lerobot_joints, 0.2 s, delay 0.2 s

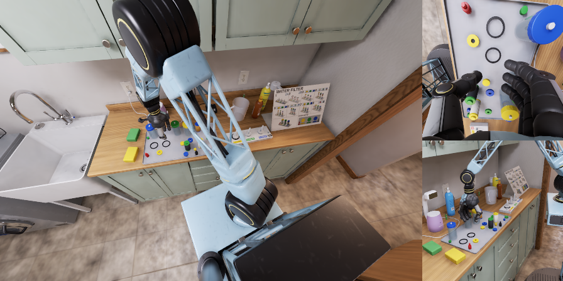R joints -27 32 -9 109 6 40 28, 645 213 1028, 0 -1 -100, 98 -22 0, 44, tips 0 -35 176, 30 32 178, 0 32 178, -30 32 178. Torso joints 591. Camera 6 174 1732, 53 -24 -81, -41 -91 0
{"j1.pos": -27.0, "j2.pos": 31.9, "j3.pos": -8.6, "j4.pos": 109.0, "j5.pos": 6.4, "j6.pos": 39.9, "j7.pos": 27.6, "grip.pos": 29, "thumb_x.pos": 0.0, "thumb_y.pos": -34.7, "thumb_z.pos": 175.5, "index_x.pos": 30.3, "index_y.pos": 32.4, "index_z.pos": 178.1, "middle_x.pos": 0.0, "middle_y.pos": 32.2, "middle_z.pos": 178.1, "ring_x.pos": -30.3, "ring_y.pos": 32.5, "ring_z.pos": 178.1, "t1.pos": 591.2}

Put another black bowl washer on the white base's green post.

{"j1.pos": -27.1, "j2.pos": 38.1, "j3.pos": -7.2, "j4.pos": 108.1, "j5.pos": 7.6, "j6.pos": 34.1, "j7.pos": 27.8, "grip.pos": 29, "thumb_x.pos": 0.0, "thumb_y.pos": -35.5, "thumb_z.pos": 175.8, "index_x.pos": 30.3, "index_y.pos": 32.2, "index_z.pos": 178.1, "middle_x.pos": 0.0, "middle_y.pos": 31.8, "middle_z.pos": 177.9, "ring_x.pos": -30.3, "ring_y.pos": 32.3, "ring_z.pos": 178.1, "t1.pos": 591.3}
